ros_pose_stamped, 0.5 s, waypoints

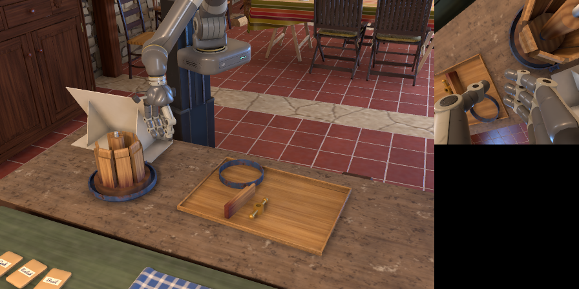R 254 -440 225, 14 -10 -98, -98 15 -16, 28, tips 0 -47 176, 30 4 174, 0 4 174, -30 4 174. Base. Camera 1410 -1295 957, -62 61 -49, 71 71 -2
pose: {position: {x: 0.2536, y: -0.4404, z: 0.2254}, orientation: {x: -0.645, y: 0.759, z: -0.087, w: 0.021}}
gripper: {position: 0.0277}
thumb: {thumb_x: 0.0000, thumb_y: -0.0468, thumb_z: 0.1762}
index: {index_x: 0.0303, index_y: 0.0043, index_z: 0.1741}
middle: {middle_x: 0.0000, middle_y: 0.0041, middle_z: 0.1739}
ring: {ring_x: -0.0303, ring_y: 0.0037, ring_z: 0.1738}
base: {forward: 0.0000, left: 0.0000, turn_left: 0.000}

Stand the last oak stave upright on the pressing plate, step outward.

pose: {position: {x: 0.4256, y: -0.3676, z: 0.1779}, orientation: {x: -0.715, y: 0.691, z: -0.103, w: 0.026}}
gripper: {position: 0.0269}
thumb: {thumb_x: 0.0000, thumb_y: -0.0467, thumb_z: 0.1765}
index: {index_x: 0.0303, index_y: 0.0049, index_z: 0.1748}
middle: {middle_x: 0.0000, middle_y: 0.0042, middle_z: 0.1740}
ring: {ring_x: -0.0303, ring_y: 0.0034, ring_z: 0.1737}
